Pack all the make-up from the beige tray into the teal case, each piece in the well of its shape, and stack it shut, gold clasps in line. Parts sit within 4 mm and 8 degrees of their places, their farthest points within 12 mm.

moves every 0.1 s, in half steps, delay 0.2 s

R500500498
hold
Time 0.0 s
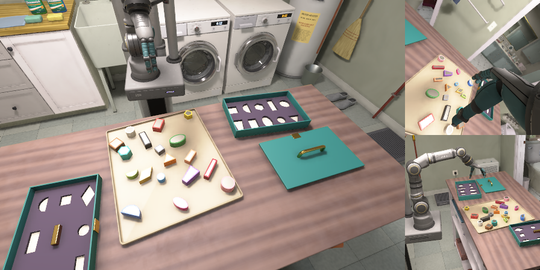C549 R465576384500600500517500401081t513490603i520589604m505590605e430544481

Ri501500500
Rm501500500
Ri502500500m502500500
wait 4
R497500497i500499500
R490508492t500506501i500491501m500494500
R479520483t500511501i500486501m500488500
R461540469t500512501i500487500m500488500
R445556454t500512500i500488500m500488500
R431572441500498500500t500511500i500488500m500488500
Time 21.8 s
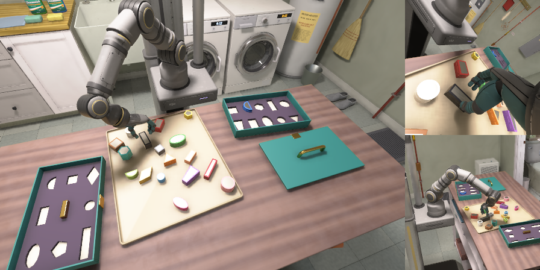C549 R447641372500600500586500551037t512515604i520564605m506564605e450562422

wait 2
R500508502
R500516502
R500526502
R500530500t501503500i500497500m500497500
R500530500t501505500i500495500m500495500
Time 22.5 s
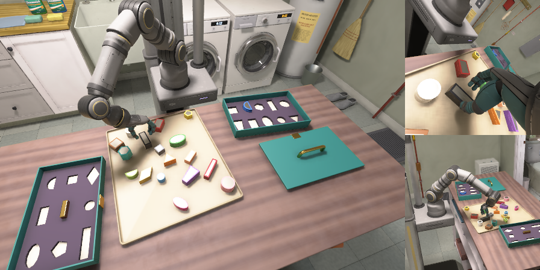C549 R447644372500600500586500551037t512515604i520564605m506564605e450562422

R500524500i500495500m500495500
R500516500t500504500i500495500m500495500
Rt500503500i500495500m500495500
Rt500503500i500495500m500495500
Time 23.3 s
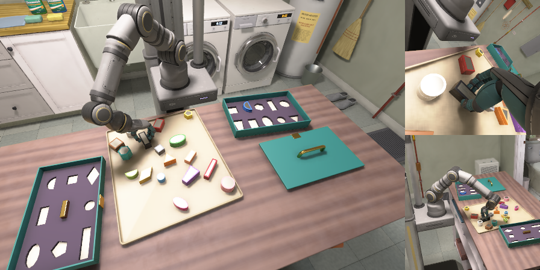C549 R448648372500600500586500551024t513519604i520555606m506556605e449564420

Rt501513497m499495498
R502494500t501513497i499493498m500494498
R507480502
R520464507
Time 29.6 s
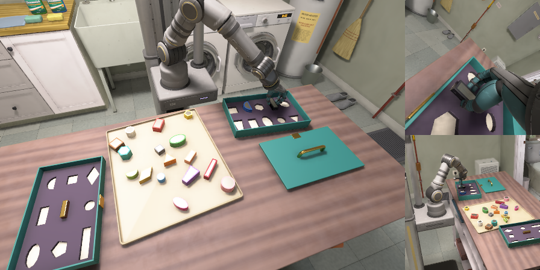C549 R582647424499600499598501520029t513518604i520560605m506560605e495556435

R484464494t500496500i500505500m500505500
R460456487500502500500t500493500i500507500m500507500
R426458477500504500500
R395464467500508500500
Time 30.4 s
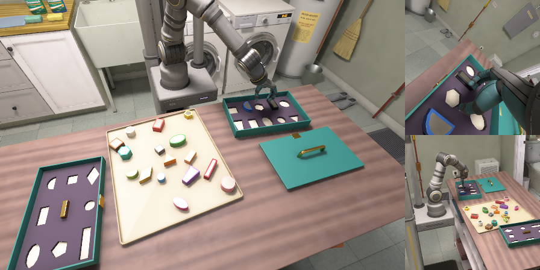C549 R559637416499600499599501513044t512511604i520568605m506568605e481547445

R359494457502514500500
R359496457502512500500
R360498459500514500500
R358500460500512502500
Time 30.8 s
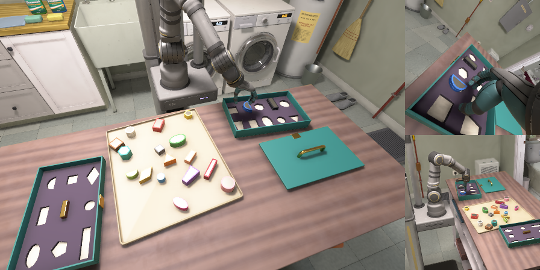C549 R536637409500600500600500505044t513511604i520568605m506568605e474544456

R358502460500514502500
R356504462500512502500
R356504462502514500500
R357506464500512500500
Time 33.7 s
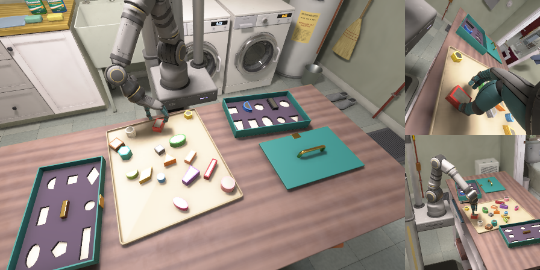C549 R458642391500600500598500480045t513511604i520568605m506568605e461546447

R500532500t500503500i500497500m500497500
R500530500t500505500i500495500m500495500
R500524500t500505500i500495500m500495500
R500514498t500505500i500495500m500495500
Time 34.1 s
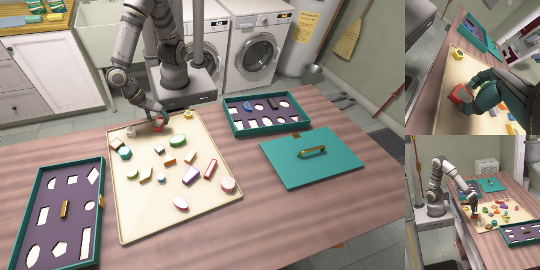C549 R458647391500600500598500479040t513513604i520566605m506565605e460547444

R500508498t500504500i500494500m500495500
Rt500504500i500495500m500495500
Rt500501500i500499500m500499500
Rt500506499i499498499m499498499
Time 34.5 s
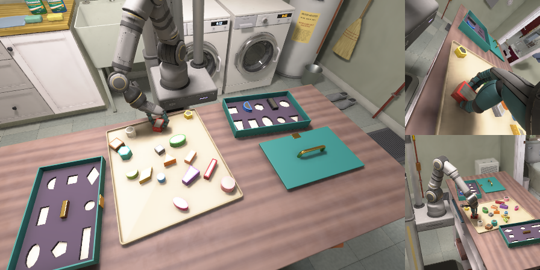C549 R458648391500600500598500479032t513516605i520560606m506560605e459548443

Rt501511498i499495499m499496498
Rt501514497i499493499m499494498
Rm500494498
R502494500t501514497i499492498m500493498
R508480500
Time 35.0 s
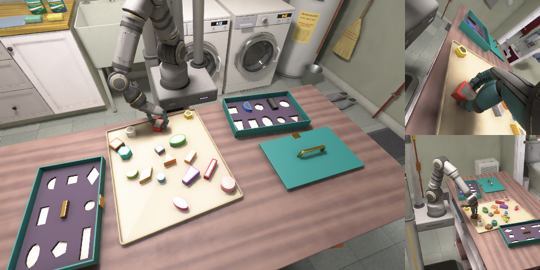C549 R458648391500600500598500479029t513518604i520560606m505560605e459548443

R525464500500498500500
R550448502500494500500
R579444503500490500500
R604446505500488500500
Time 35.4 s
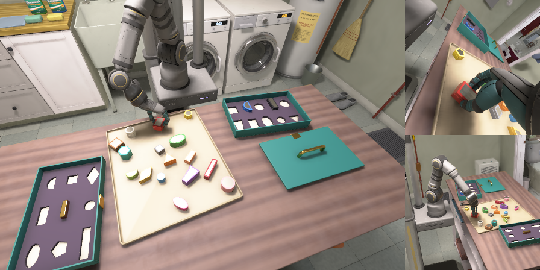C549 R463643391500600500598500481029t513518604i520559605m505559605e461546446

R623456504500486500500
R633466504500484500500
R635474505500484500500
R637480505500484498500
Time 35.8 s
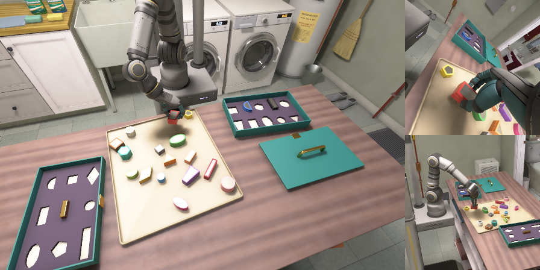C549 R480636392499600499599501488029t513518604i520559605m505559605e467544454

R637486505500484498500
R639492504501484498500
R639496504501484498500
R640500506501484498500
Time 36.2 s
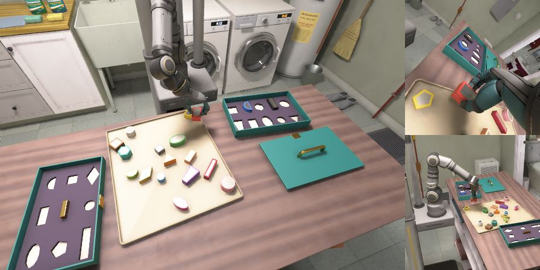C549 R503633393499600499600501497029t513518604i520559605m505559605e470544456

R639502504500484498500
R637506505500486498500
R637512505500486498500
R637518505500486498500
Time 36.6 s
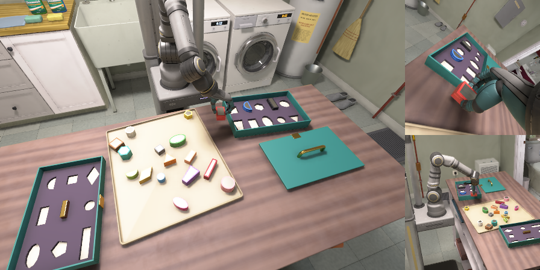C549 R526634394500600500600500506029t513518604i520559605m505559605e473545449

R631524504500484498500
R620532503498486500500
R595538501498488500500
R564540500498492499500
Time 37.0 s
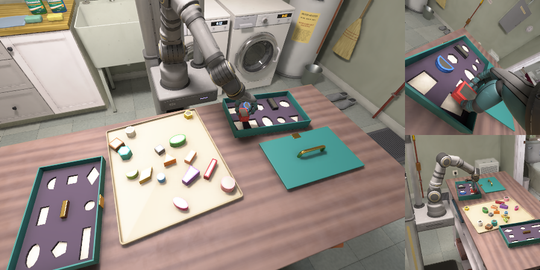C549 R548637395500600500599500515029t513518604i520559605m505559605e479549438

R535532499500494498500
R514520499t500514497i500493499
hold
hold
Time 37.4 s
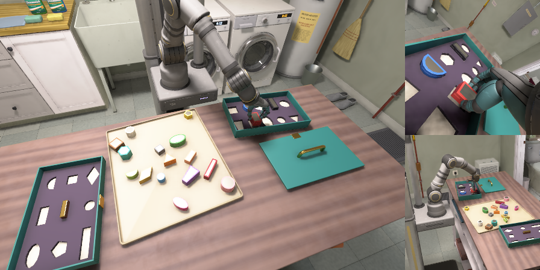C549 R556643395500600500598500519029t512518604i520559605m505559605e483553432

hold
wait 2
R496498499
hold
hold
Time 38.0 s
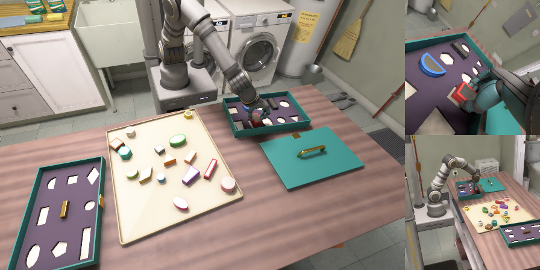C549 R556643395500600500598500519029t512518604i520559606m505560605e483554431

hold
hold
R498504500502502500500
R498508500502504500500
R498514500
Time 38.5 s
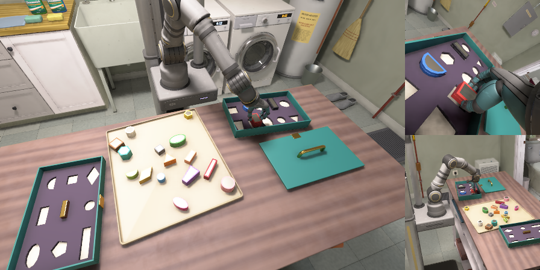C549 R556643395500600500598500519029t512518604i520559606m505560605e483554431

R498516500
R500518500
R500518500
hold
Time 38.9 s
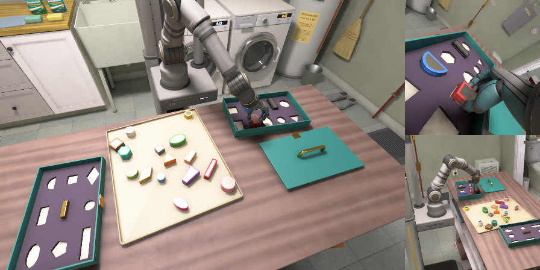C549 R556646395500600501599500517029t512518604i520559606m505560605e483554430

R498506499
hold
R498500499
hold
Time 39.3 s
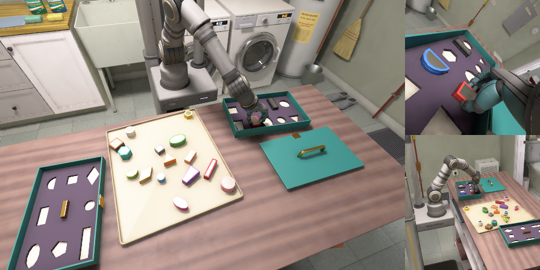C549 R556648395500600501598500517029t512518604i520559606m505560605e483555429

Rt502514497i499493498
Rt501507499i499496499m500497499
R498498499t499500500i500500501m500499500
R496498499t500499500i500501500m500501500
Rt500499500i500502500m500502500
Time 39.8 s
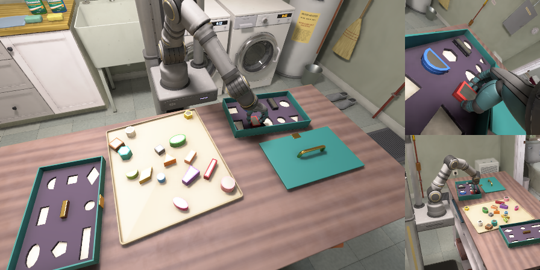C549 R556648395500600501598500517031t512517605i520560606m505560605e483555429

Rt500498500m500502500
Rt500497500i500503500m500503500
Ri500503500m500503500
Ri500504500
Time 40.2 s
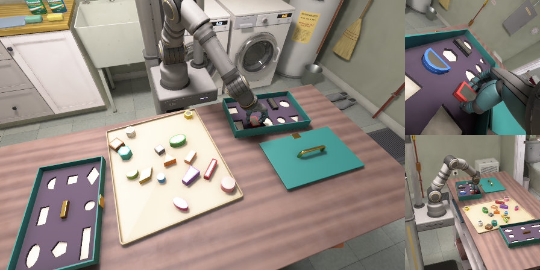C549 R556647395500600501598500517035t512514605i520562606m506563605e483555429

R500496498
R498486499t501500500i500501500m500501500
R495470497t501498500i500502500m500502500
R481450490500502500500t501496500i500504500m500504500
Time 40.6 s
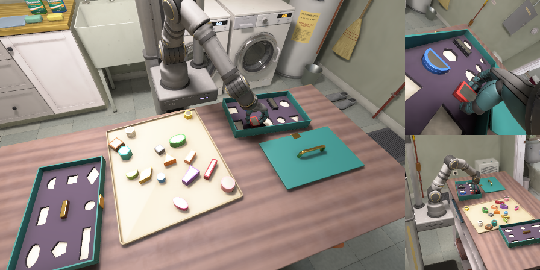C549 R556647395500600501598500517040t512513605i520566606m506565605e483555429

R462438479500504500500
R431438462501506498500t500498500
R407448449501508496500
R390464439501510496500
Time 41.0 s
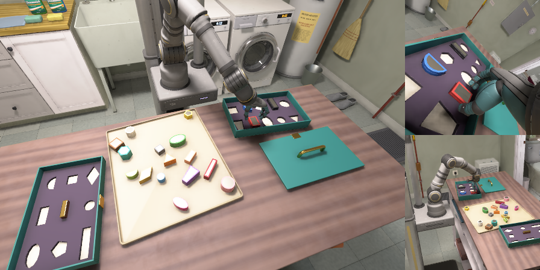C549 R551638392500600500599500516047t513510605i520569606m506569605e480551434

R385476436501510496500
R382488433501512498500
R382496433501510496500
R380502433501512496500
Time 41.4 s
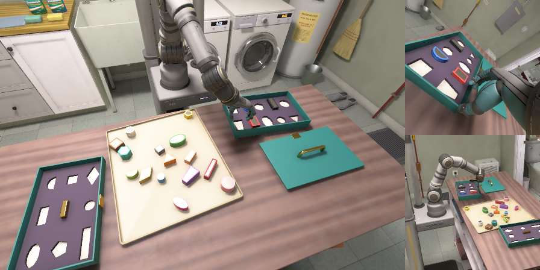C549 R532633382503600501599497510047t513509605i520570606m506569605e474549437

R380506433499510496500
R380508433500512498500
R382512433500510498500
R382514435501512498500
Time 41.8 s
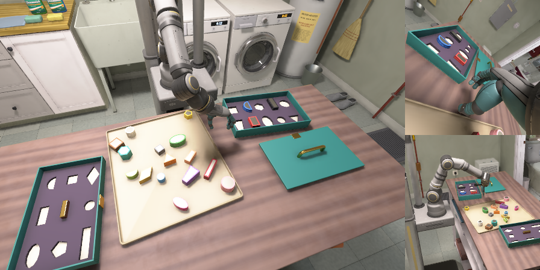C549 R513634371506600500600494504047t513509605i520570606m506569605e468551433

R382518435499510496500
R382520435499512496500
R383520437499510496500
R390520439499510496500
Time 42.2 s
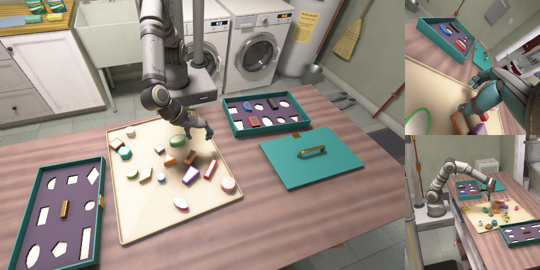C549 R494636360508600500600492498047t513509605i520570606m506569605e462555427

R402520446499510496500
R423518457500508498500
R445514471
R469506483
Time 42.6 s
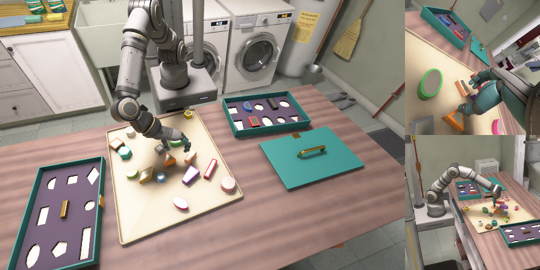C549 R476640351510599499599490492047t513509605i520570606m506569605e456562420

R485502491500502500500
hold
hold
hold
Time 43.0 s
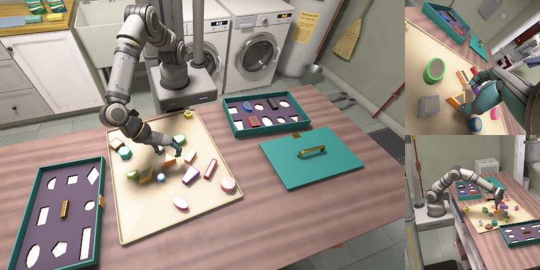C549 R473641349510599499599490491047t513509605i520570606m506569605e454564418

hold
hold
R502500501
R504500501
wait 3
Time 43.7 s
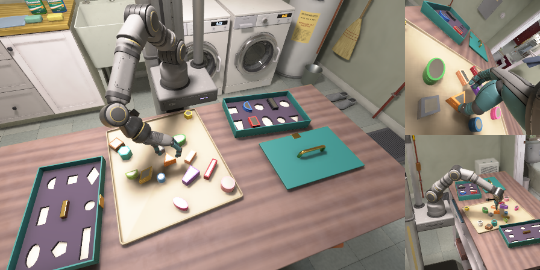C549 R473641349510599499599490491047t513509605i520570606m506569605e454563418

hold
R500508500500498500500
R500518500
R500532500
R500538500t500503500i500498500m500497500
R500534498t500506500i500496500m500495500
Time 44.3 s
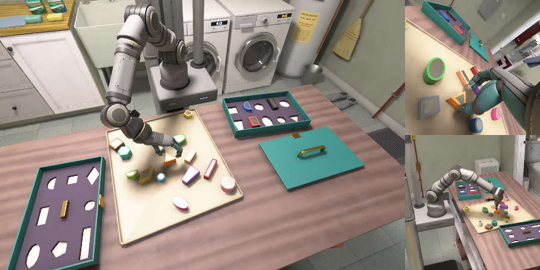C549 R473643349510599499599490491047t513509605i520570606m506569605e454564418

R500526498m500495500
R500516500t500505500i500495500m500495500
R500510500t500504500i500494500m500495500
Rt500504500i500494500m500495500
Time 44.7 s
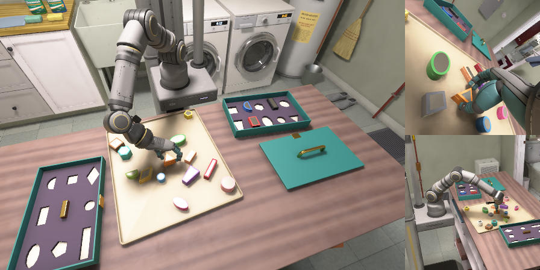C549 R473648349510599499599490491038t513514605i520566606m506564605e453566416

Rt500504500i500493500m500495500
Rt500501500i500493500m500495500
Rt500499500i500492500m500500499
Ri500491499
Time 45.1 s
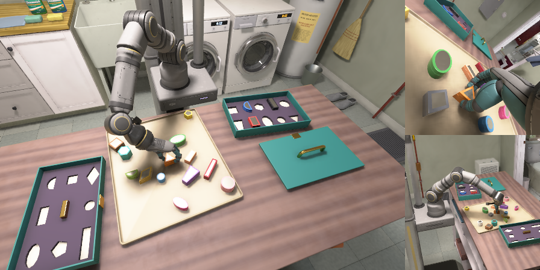C549 R473649349510599499599490491029t513517605i520559606m506559606e453567416

Ri499491499m500501500
R500492502i499491499
R505478505t500505499i499497499
R522462515500506500500t501511498i499496498m500497499
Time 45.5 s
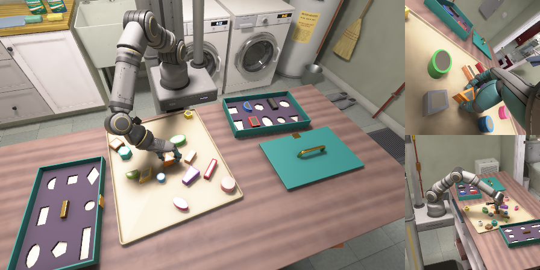C549 R473649349510599499599490491028t513515605i521552606m505559605e453566416

R545448530500514500500t501516497i498495498m500495498
R572444548500522502500t502516497i498492498m500494498
R594446563500530502500t502514497
R609456572500534502500t502514497i498491497m500494498
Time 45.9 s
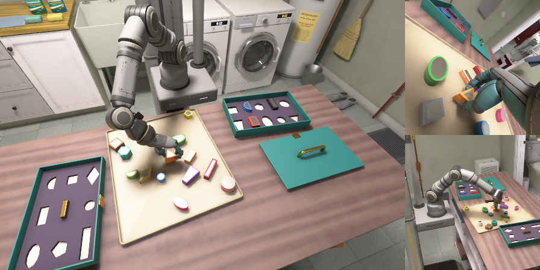C549 R477643352510599499599490487025t512517604i520552606m505558605e457559422

R614466576500536502500t502515497
R617474578502538501500
R619480577502538501500
R622484574502538501500
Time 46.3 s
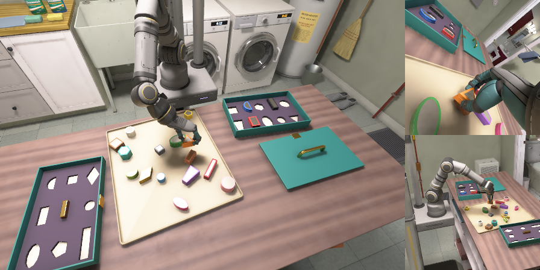C549 R495636363508600497594491468025t512517604i520552606m505558605e465549438

R623486572500536502500
R626490567500538502500
R626492565502538501500
R618494557502534501500
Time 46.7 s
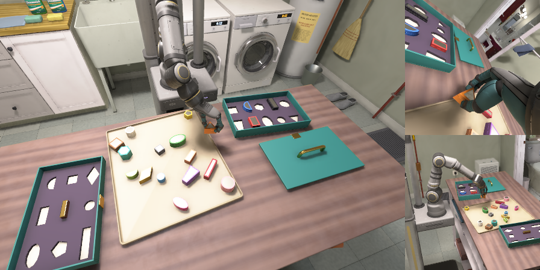C549 R515633376506600496585493449025t512517604i520552606m505558605e471545452

R598496543500528500500
R580496531500524500500
R570498526500520498500
R568498524501520498500t502511498i499493498m500496499
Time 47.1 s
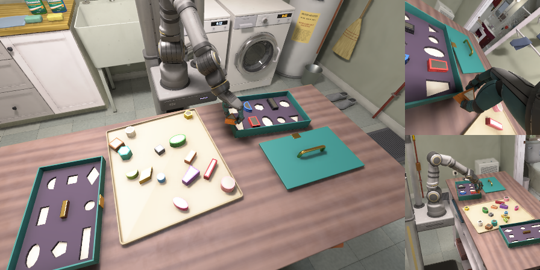C549 R534633385504600496574495433025t512517604i520552606m505558605e474544456

R570498526501518498500m500497499
R570500524500520498500i499494498
R571500521500520498500
R584502524498526499500
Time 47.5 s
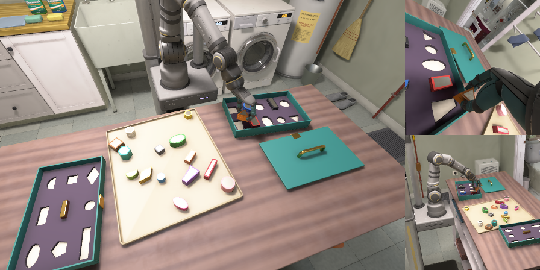C549 R545632389504600496567495426025t512517604i521552606m505559605e477545454

R604502529498530499500e564518476
R624502533495536497500
R634504534495538497500
R638506533495540497500t501512498i498493498m500496499
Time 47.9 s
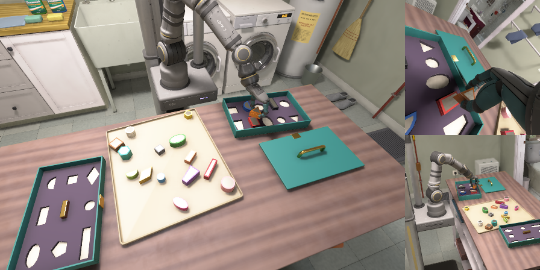C549 R560633394503600495556494417025t512517604i521552606m505559605e486547449

R640508531495538497500t502513497i498492497m500495498
R635512528497536497500t502515497i498491497m500494498
R626512526497534497500
R604510521497530497500
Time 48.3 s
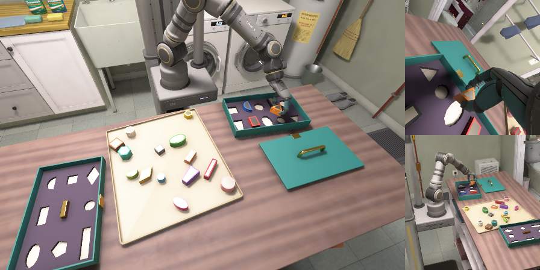C549 R583634399503600492536491407025t512518604i520552606m505558605e504557445

R578508515498522499500
R548504509498514499500
hold
hold
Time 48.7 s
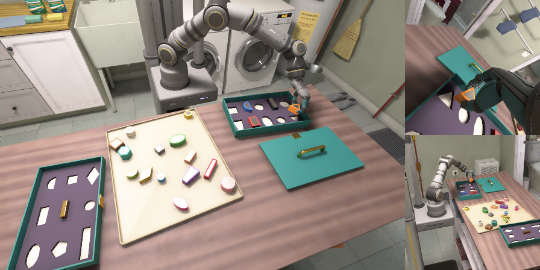C549 R601636402502600490520490402025t512518604i520552606m505558605e518569445

R500498500t502510498i499494498m500497499
hold
hold
hold
hold
